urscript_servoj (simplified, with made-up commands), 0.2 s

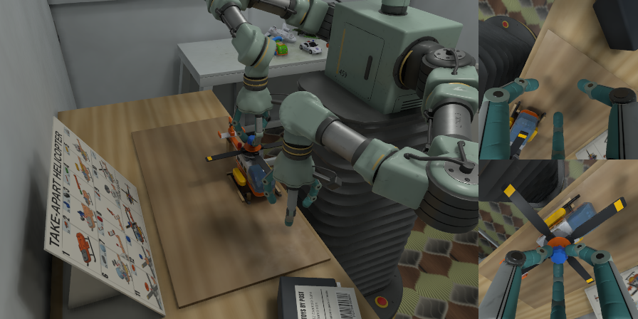R joints 110 14 -110 117 -101 81 -128, 384 -16 159, -1 0 -100, 93 38 -1, 24, tips 0 -18 146, 18 10 146, -18 10 147. L joints 81 52 -82 126 -133 115 97, 399 228 122, 0 0 -100, 48 88 0, 70, tips 0 43 145, 37 -21 145, -37 -22 145. Torso joints 355. Base. Camera 733 745 686, -31 -75 -58, -93 37 2
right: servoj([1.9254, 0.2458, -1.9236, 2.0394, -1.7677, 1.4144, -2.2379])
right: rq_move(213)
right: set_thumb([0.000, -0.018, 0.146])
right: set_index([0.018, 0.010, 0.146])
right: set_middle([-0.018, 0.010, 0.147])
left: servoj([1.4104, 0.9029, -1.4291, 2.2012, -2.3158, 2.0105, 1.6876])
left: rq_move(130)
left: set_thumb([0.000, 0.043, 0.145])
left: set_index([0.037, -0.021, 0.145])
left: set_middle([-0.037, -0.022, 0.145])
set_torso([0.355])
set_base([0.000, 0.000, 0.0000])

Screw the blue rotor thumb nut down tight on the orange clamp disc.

right: servoj([1.8921, 0.2588, -1.8893, 2.0377, -1.8024, 1.4592, -1.6487])
right: rq_move(240)
right: set_thumb([0.000, -0.013, 0.144])
right: set_index([0.010, 0.005, 0.143])
right: set_middle([-0.009, 0.005, 0.143])
left: set_index([0.037, -0.022, 0.145])
left: set_middle([-0.038, -0.022, 0.145])
set_base([0.000, 0.000, 0.0004])
